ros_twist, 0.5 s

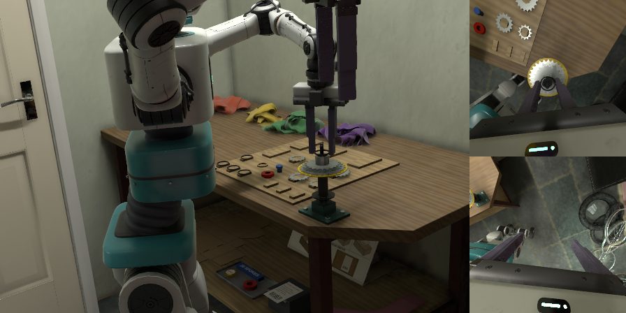R 333 -425 460, 0 0 -100, 0 -100 0, 128. L 410 91 181, -1 1 -100, 88 -47 -1, 40. Base. Camera 136 -1299 650, 4 95 -32, 99 -6 -8

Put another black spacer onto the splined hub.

right_twist: {linear: {x: 0.000, y: 0.000, z: 0.000}, angular: {x: 0.00, y: 0.00, z: 0.00}}
right_gripper: {position: 0.128}
left_twist: {linear: {x: -0.001, y: 0.000, z: -0.011}, angular: {x: 0.00, y: 0.00, z: 0.00}}
left_gripper: {position: 0.030}
cmd_vel: {linear: {x: 0.000, y: 0.000}, angular: {z: 0.000}}
